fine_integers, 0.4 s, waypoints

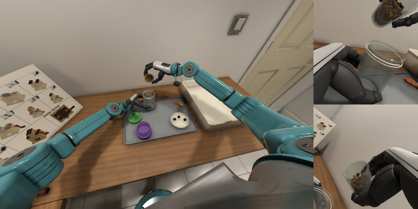R 631 -206 1002, 43 45 -78, 65 44 61, 42, tips 16 17 124, 21 73 126, 4 74 126. L 580 -171 867, -21 -86 -47, -97 24 0, 59, tips 15 -9 124, 21 -82 125, 4 -83 125. Base. Head -24 47. Camera 152 -33 1333, 62 -28 -73, -41 -91 0
63070,-20584,100215,12495,25021,9356,4172,1552,1686,12409,2146,7337,12562,412,7377,12554,57955,-17089,86698,13333,-17058,7978,5911,1488,-852,12431,2116,-8217,12546,391,-8307,12529,0,0,0,-4234,8255

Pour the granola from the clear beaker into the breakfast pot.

62985,-20659,100081,12281,24897,9176,2680,1631,3031,12202,2111,6437,12412,422,6789,12415,57946,-17090,86701,13331,-17064,7983,4427,1789,-3752,12031,2021,-6284,12267,413,-7268,12339,3,0,2,-4232,8255
